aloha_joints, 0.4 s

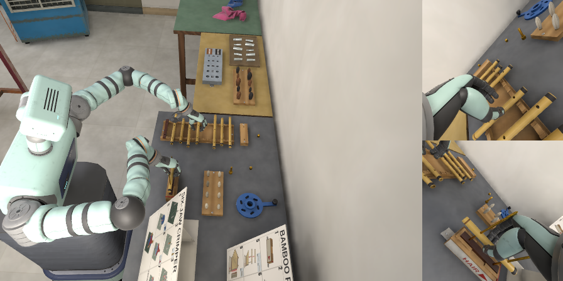R joints 118 32 -88 109 95 -106 143, 500 43 88, 6 -4 -100, 100 -6 6, 8, tips 13 29 104, 18 50 105, 3 50 105. L joints 64 75 -41 105 83 -79 66, 604 303 60, 0 0 -100, -100 5 0, 19, tips 13 -24 104, 18 -55 105, 3 -55 105. Torso joints 139. Base. Camera 594 -561 1063, 6 62 -78, 100 -3 5
[1.109, 1.316, -0.720, 1.835, 1.453, -1.383, 1.145, 0.23, 0.013, -0.024, 0.104, 0.018, -0.055, 0.105, 0.003, -0.055, 0.105, 2.061, 0.557, -1.544, 1.910, 1.666, -1.852, 2.490, 0.10, 0.013, 0.029, 0.104, 0.018, 0.050, 0.105, 0.003, 0.050, 0.105, 0.139, 0.000, 0.000, 0.000]

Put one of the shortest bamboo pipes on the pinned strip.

[1.108, 1.316, -0.720, 1.835, 1.453, -1.383, 1.145, 0.23, 0.013, -0.024, 0.104, 0.018, -0.054, 0.105, 0.003, -0.055, 0.105, 1.999, 0.532, -1.567, 1.910, 1.593, -1.847, 2.517, 0.00, 0.014, 0.041, 0.100, 0.017, 0.043, 0.103, 0.004, 0.046, 0.103, 0.139, 0.000, 0.000, 0.000]
